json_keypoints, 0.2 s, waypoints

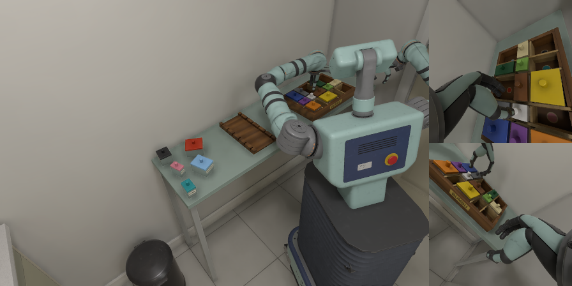R 461 -359 142, 0 0 -100, 92 39 0, 36, tips 13 15 104, 20 64 106, 5 63 106. L 573 -81 112, -9 6 -99, -92 37 11, 36, tips 13 -15 105, 20 -64 105, 5 -63 106. Base. Camera -601 577 978, 73 -7 -68, -21 -97 -13
{"right": {"points": [460.5, -359.3, 262.3, 435.1, -369.7, 142.2, 486.5, -348.2, 142.4], "thumb": [13.0, 15.2, 104.3], "index": [20.2, 63.8, 105.6], "middle": [5.3, 63.3, 105.5]}, "left": {"points": [583.8, -87.8, 231.5, 547.2, -70.4, 115.1, 598.8, -90.9, 109.2], "thumb": [12.6, -14.9, 105.0], "index": [19.7, -63.6, 105.3], "middle": [5.2, -63.2, 105.5]}, "base": [0.0, 0.0, 0.000]}

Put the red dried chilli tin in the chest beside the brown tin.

{"right": {"points": [460.6, -358.4, 262.4, 435.2, -369.1, 142.4, 486.5, -347.6, 142.5], "thumb": [13.1, 15.7, 104.3], "index": [20.2, 63.9, 104.9], "middle": [5.3, 63.5, 105.6]}, "left": {"points": [574.9, -34.7, 232.5, 536.0, -19.4, 116.6, 588.9, -36.7, 110.1], "thumb": [12.7, -14.8, 105.0], "index": [19.6, -63.5, 105.3], "middle": [5.1, -63.3, 105.5]}, "base": [-0.1, 0.0, 0.000]}
